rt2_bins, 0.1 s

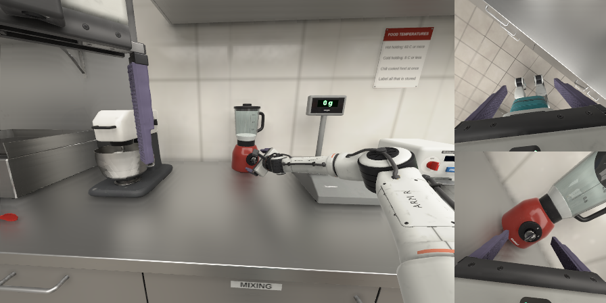R 654 -717 969, 83 -50 -24, -20 -68 71, 116. L 370 -49 1177, 0 0 -100, 0 -100 0, 128. Camera 140 -62 1235, 72 -64 -26, -66 -75 0

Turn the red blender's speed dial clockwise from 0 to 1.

0 132 126 127 128 128 128 82 128 128 128 128 128 128 0
